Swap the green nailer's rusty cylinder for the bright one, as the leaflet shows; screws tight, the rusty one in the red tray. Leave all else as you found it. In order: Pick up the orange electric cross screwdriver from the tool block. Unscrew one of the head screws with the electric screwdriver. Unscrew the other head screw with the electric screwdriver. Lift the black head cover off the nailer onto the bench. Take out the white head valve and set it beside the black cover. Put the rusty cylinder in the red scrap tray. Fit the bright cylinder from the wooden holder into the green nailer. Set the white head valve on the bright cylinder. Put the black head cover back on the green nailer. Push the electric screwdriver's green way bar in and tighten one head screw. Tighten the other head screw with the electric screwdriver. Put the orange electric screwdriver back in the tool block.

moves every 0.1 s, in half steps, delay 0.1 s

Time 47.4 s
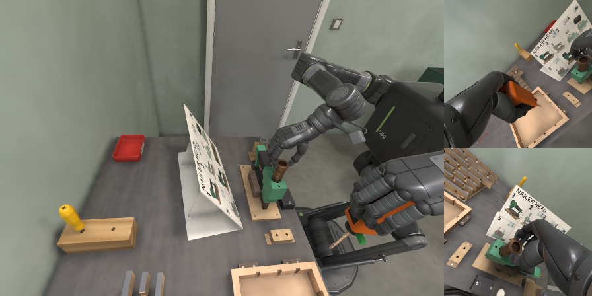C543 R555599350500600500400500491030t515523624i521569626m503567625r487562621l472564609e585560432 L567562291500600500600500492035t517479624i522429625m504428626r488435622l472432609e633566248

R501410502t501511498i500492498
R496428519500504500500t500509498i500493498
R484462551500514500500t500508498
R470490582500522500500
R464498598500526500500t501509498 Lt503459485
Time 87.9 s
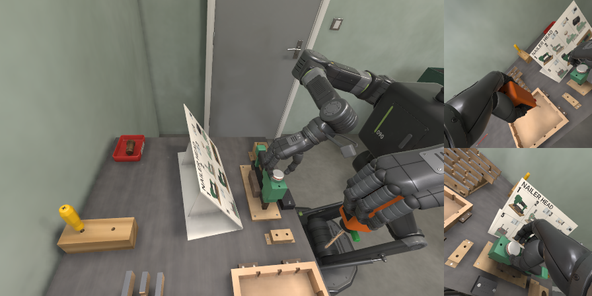C543 R555609350500600500400500491036t514521624i521573626m504571625r487566622l473568610e585558432 L565562292500600500600500491035t514479624i520429625m503428625r488435622l472432609e630566249

R529466515500498500500t500486500i500514500m500515500r500521500l499521499
R554484527500496500500t501486500i500514500m500514500r500518500l500517499
R576494539500494500500r500512499
R585502542499494498500
R580526541499494498500l500502499
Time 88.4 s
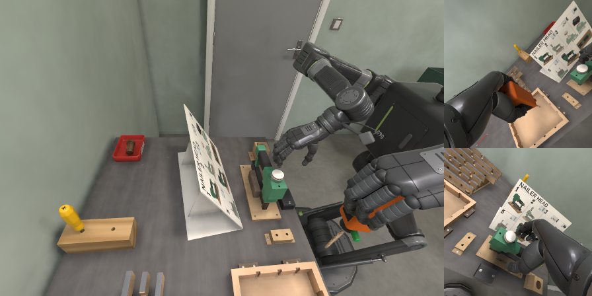C543 R566604355500600500401500488070t515504624i521590626m504589625r487589622l472591609e587554437 L565562292500600500600500491035t514479624i520429625m503428625r488435622l472432609e630566249

R564552532500494500500m500501500r500501500
R539578520502496499500
R517592508
R507598503
R504598502
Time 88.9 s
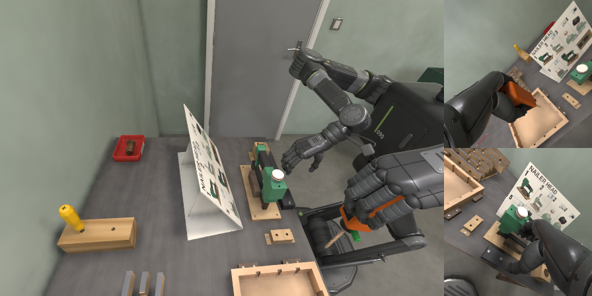C543 R577622361500600500401500484072t515503624i521590626m504590625r487591621l473589609e585560442 L565562292500600500600500491035t514479624i520429625m503428625r488435622l472432609e630566249

R502594503
R502590503
R502578503
R501566502
R501554502
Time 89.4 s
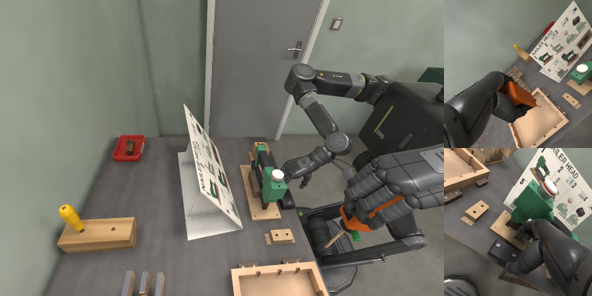C543 R578645361500600500401500484072t515503624i521590626m504590625r487591621l473589609e584574440 L565562292500600500600500491035t514479624i520429625m503428625r488435622l472432609e630566249

R503542501
R502522503
hold
hold
hold
hold
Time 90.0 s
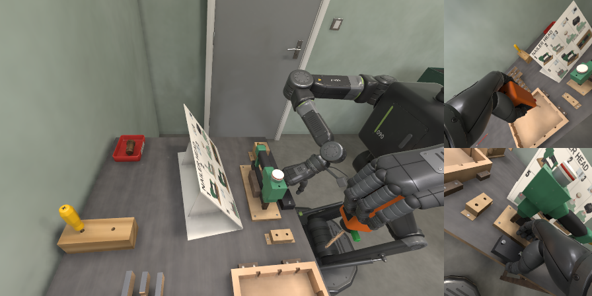C543 R578653361500600500401500484072t515503624i521590626m504590625r487591621l473589609e584580438 L565562292500600500600500491035t514479624i520429625m503428625r488435622l472432609e630566249

R503514498t500504500i500498500m500497500r500497500l499499500
R505528497500498500500t500510500i500493500m500492500r500491500l499494500
R506530498t500513500i500489500m500488500r500487500l499491500
R503522501t500512500i500489500m500488500r500488500l500493499
R501514502t500511500i500489500m500489500r500489500l500492499
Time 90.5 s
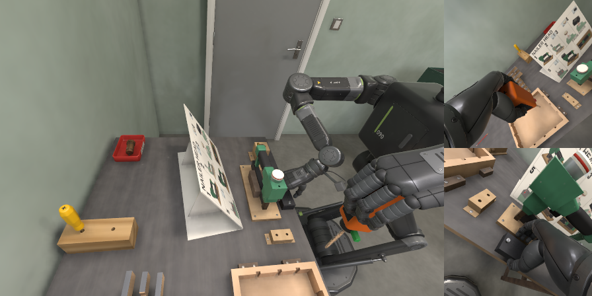C543 R578658360500600500401500484050t515515624i521580626m504579625r487579621l472580610e584583437 L565562292500600500600500491035t514479624i520429625m503428625r488435622l472432609e630566249

R501508502t500503500i500498500m500499500r500496500l500497500
Rt501514498i500494499m500498499r500498500l500498500 Lt505459484m501514496
Rt502528493i499489497m500495498r501497500
Rt503534490i499484497m500492498r501496499
Ri499484497m500492498r501495499
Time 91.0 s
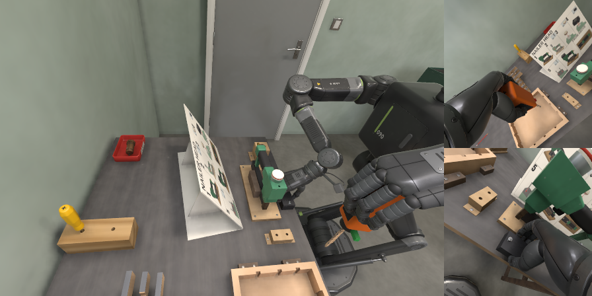C543 R578660360500600500401500484043t516519624i521577625m504576625r487575622l472576609e584584437 L565562292500600500600500491035t514479624i520429625m503428625r488435622l472432609e630566249

Rt502534489i500479495m501488497l500496500
Rr500495499
Rt501533490i500479496l500497500
Rt500531490i499481496m500489497
Rt500529492i499482497m500490498
Rt500527493i500484497r500496499
Rt500526493m500491498
R502488503t499524494i500485497
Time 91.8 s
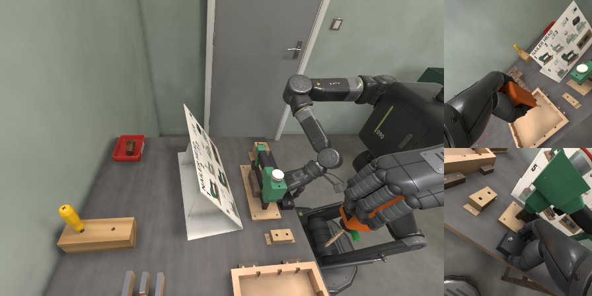C543 R578660360500600500401500484042t516519624i521577625m504576625r487575621l472572609e584584437 L565562292500600500600500491035t514479624i520429625m503428625r488435622l472432609e630566249

R502466503t499523494i500486497m501492498r501497500
R501438502
R503416501t499523495i500487498
R503402501498502501500m500492498
R501396502t500524494r500496499
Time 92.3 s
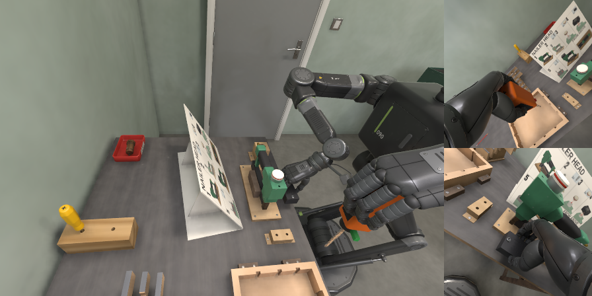C543 R578646360500600500401500484043t515518624i522576625m505576625r488575622l472572609e584577438 L565562292500600500600500491035t514479624i520429625m503428625r488435622l472432609e630566249

R501392502
R501392502
R503392501t501526493i499486497
R503392501
R492396498500502500500
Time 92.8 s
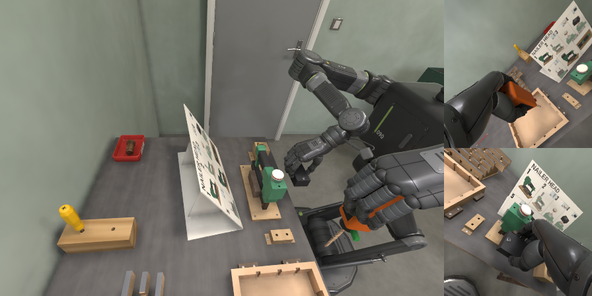C543 R578616360500600500401500484042t515519624i521576625m504576625r488575621l472572609e586558442 L565562292500600500600500491035t514479624i520429625m503428625r488435622l472432609e630566249

R475408490
R452432479
R433466470
R426492467
R435504471
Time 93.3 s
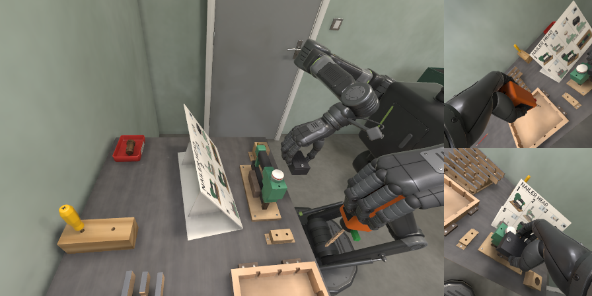C543 R567603355500600500401500485042t515519624i521576625m504576625r488575621l472572609e587552439 L565562292500600500600500491035t514479624i520429625m503428625r488435622l472432609e630566249

R447506477
R457504482
R473502489
R491500497
hold
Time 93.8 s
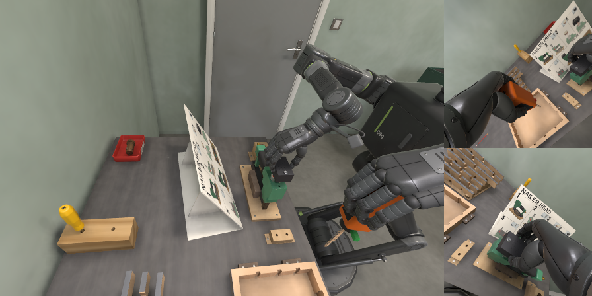C543 R555604349500600500401500485042t515519624i521576625m504576625r488575621l472572609e586555433 L565562292500600500600500491035t514479624i520429625m503428625r488435622l472432609e630566249

Rt502527493m500491498
hold
hold
hold
R503498501
R503502501501498502500
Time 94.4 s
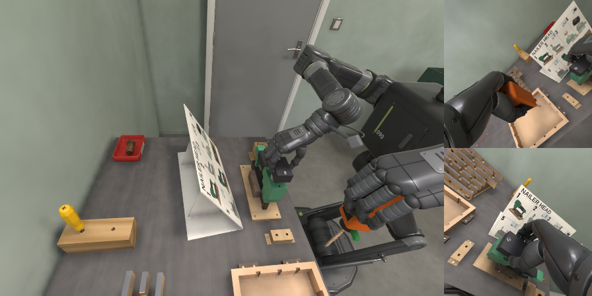C543 R555604349500600500401500485042t516519624i521576625m504576625r488575621l472572609e586555433 L565562292500600500600500490035t514479624i520429625m503428625r488435622l472432609e630566249

R503506501t501526493
R504508502500500500500
R502510503
R502510503
R502508503
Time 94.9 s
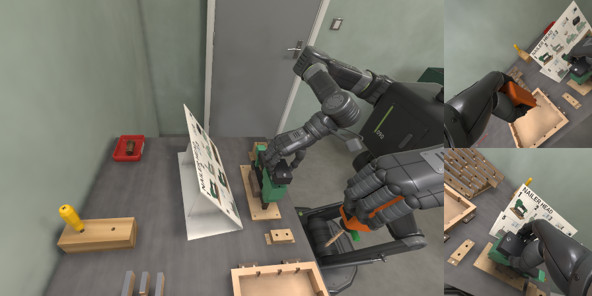C543 R555607349500600500401500485042t516519624i521576625m504576625r488575621l472572609e586556433 L565562292500600500600500491035t514479624i520429625m503428625r488435622l472432609e630566249

R504508502
R504508502
R502508503
R501508502
R501508502
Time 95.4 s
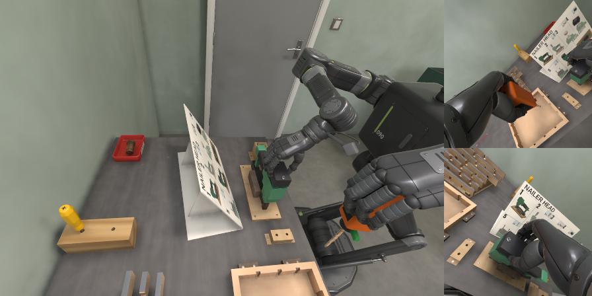C543 R555610349500600500401500485042t516519624i521576625m504576625r488575621l472572609e586557433 L565562292500600500600500491035t514479624i520429625m503428625r488435622l472432609e630566249

R503508501
R504504502
hold
hold
Rt500514497i500492499m500495499r500498500
Rt500501500i500499500m500499500r500499500
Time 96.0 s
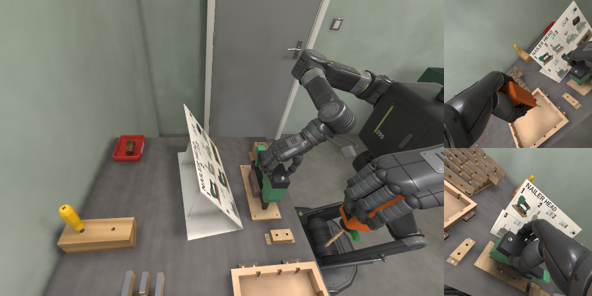C543 R555612349500600500401500485043t516518624i521576625m504576625r487575621l472572609e585558433 L565562292500600500600500491035t514479624i520429625m503428625r488435622l472432609e630566249

R502496503t500499500i500501500m500501500r500501500l500501500
R502494503t500499500i500502500m500502500r500502500l500502500
R502484503t500499500i500502500m500502500r500503500l500503500
R501470502t500498500i500503500m500503500r500503500l500504500
R501456502t500491500i500507500m500507500r500508500l500512500
R501448502497498499500t499487500i500512500m500512500r500512500l501513500 L502494506500502500500
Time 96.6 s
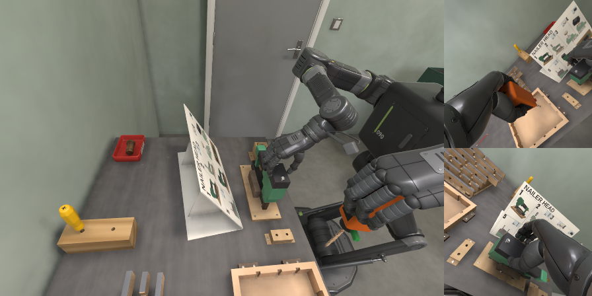C543 R555607349500600500401500485052t516514624i521581625m504580626r487580622l472578610e586556433 L565562292500600500600500491035t514479624i520429625m503428625r488435622l472432609e630566249

R498448504489494490500t499484500i500516500m500516500r500516500l501515498 L499494527500514500500
R493452504479488483500t499484500i500514501m500517500r500517500l501513496 L492494550500528500500
R489456505472484480500t500484499i500514499m500517500r500515500l499515493 L488496565500536500500
R489458505471484478500i500509498r500509500 L487496568500538500500
R491458504471484478500r500507500l499507496 L491494566500538500500
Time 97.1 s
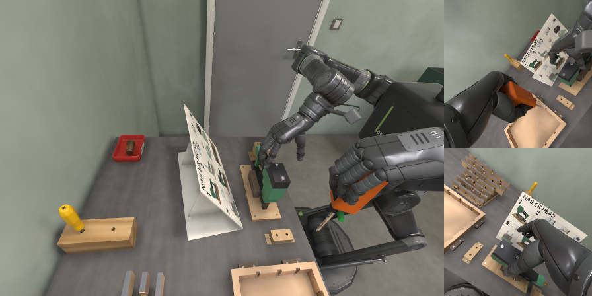C543 R553596349512598486403508475096t515491624i521602625m504603626r487602622l472600605e586556439 L563562302501600500596499471035t514479624i520429625m503428625r488435622l472432609e625566252

R493458500471484478500l500502499 L491494563501538502500
R493456500471484478500l500501500 L491494563501538502500
R491458501472484480500 L490494564500536500500
R489458502472484480500 L491494566500536500500e462494530
R489460502471484478500 L491496566500538500500e465494530
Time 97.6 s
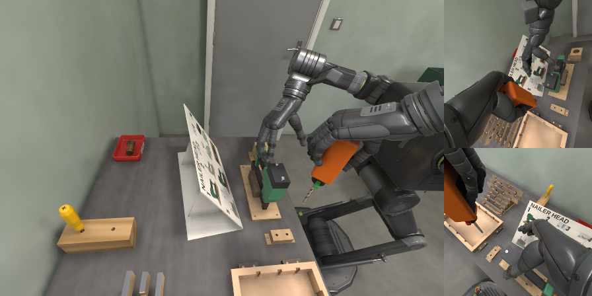C543 R551584348537586464412519456096t515488623i521603625m504607626r487607622l472604602e585563445 L559562320500600500578499438035t514479624i520429625m503428625r488435622l472432609e613565260

R492468503471484478500 L491494566501538502500
R497474502471484478500 L490494564501536502500
R499478503471484478500 L490494564500536500500
R504478507471484478500 L491494563500536500500
R515484512472484480500 L493496555500532500500
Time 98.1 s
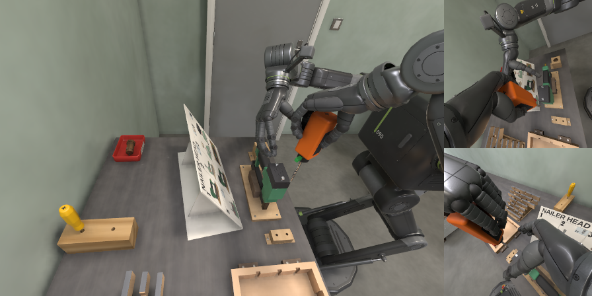C543 R550577347556567452423522440096t515488623i521603625m504607626r487607622l472604602e584570445 L556561335500600500556500417035t514479624i520429625m503428625r488435622l472432609e605564269

R524490515475486480500 L496496545501526502500
R519494511485492488500 L500494526501514502500
L502494511
hold
hold
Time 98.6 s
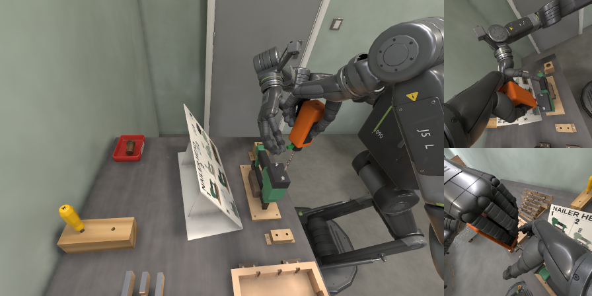C543 R554575349567554449430521431096t515488623i521604625m504607626r487607622l472604602e584578446 L555561343500600500543500410035t514479624i520429625m503428625r488435622l472432609e599564275

hold
hold
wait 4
R503498505
hold
hold
